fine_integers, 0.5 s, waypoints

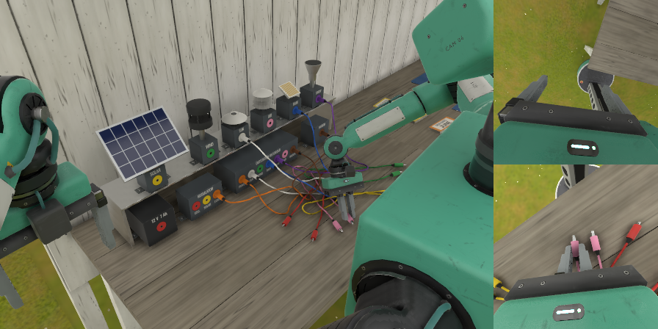R 405 -347 29, -44 24 -86, 48 88 -1, 13. L 413 389 453, 0 0 -100, 0 -100 0, 110. Base. Camera 18 453 814, 58 -58 -57, -73 -68 -5
40532,-34681,2947,-6534,-25427,-1690,1343,41342,38903,45256,-31371,-12,-56,11000,0,0,0

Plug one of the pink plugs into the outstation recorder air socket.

43676,-35508,11586,-13159,-23022,-3537,34,41254,38894,45320,-31361,-14,-70,11000,18,-4,4
